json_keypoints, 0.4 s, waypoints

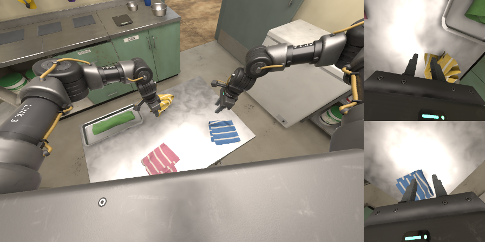R 490 -237 986, 9 21 -97, 96 -27 3, 39. L 546 102 913, 0 -2 -100, 88 47 -1, 33. Base. Head -7 60. Camera 116 2 1536, 49 -7 -87, -12 -99 1
{"right": {"points": [479.2, -262.5, 1102.4, 461.1, -229.2, 984.7, 518.0, -245.0, 986.4]}, "left": {"points": [545.9, 104.6, 1032.5, 569.5, 114.8, 912.4, 522.9, 89.7, 912.7]}, "base": [0.0, 0.0, 0.000], "head": [-0.122, 1.050]}

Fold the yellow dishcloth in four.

{"right": {"points": [479.1, -262.3, 1102.6, 461.0, -229.2, 984.9, 518.0, -244.9, 986.5]}, "left": {"points": [555.7, 92.9, 1027.8, 578.6, 107.4, 908.0, 534.1, 78.9, 907.6]}}
